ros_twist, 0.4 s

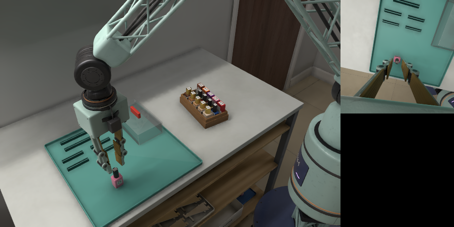R 797 243 118, 0 0 -100, -63 -78 0, 36. Base. Camera 528 831 827, 11 -76 -64, -99 -13 -2

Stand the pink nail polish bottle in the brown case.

twist: {linear: {x: 0.001, y: 0.001, z: -0.072}, angular: {x: 0.00, y: 0.00, z: 0.00}}
gripper: {position: 0.036}
cmd_vel: {linear: {x: 0.000, y: 0.000}, angular: {z: 0.000}}
